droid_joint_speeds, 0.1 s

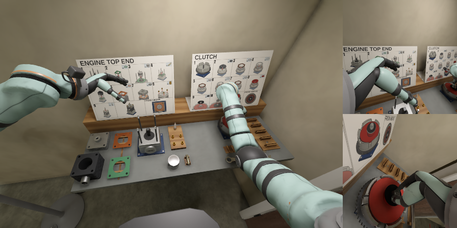R joints 43 18 10 69 33 -150 148, 523 -421 933, 0 0 -100, -26 -97 0, 6, tips 13 26 104, 13 53 105, 6 37 53. L joints 57 65 -36 124 80 -61 108, 479 89 1195, 6 -78 -62, -100 -4 -4, 81, tips 13 10 103, 18 -89 104, 3 -89 105. Torso joints 316. Base. Camera 105 -11 1448, 69 -11 -71, -14 -99 1

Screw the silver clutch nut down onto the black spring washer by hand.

[-0.04, 0.03, -0.05, 0.05, 0.02, 0.04, -0.09, 1.00, -0.013, -0.054, 0.020, -0.012, 0.043, 0.010, 0.000, 0.000, 0.000, 0.00, 0.00, 0.00, 0.00, 0.00, 0.00, 0.00, 0.00, 0.000, 0.000, 0.000, 0.000, 0.000, 0.000, 0.000, 0.000, 0.000, 0.000, 0.000, 0.000, 0.00]
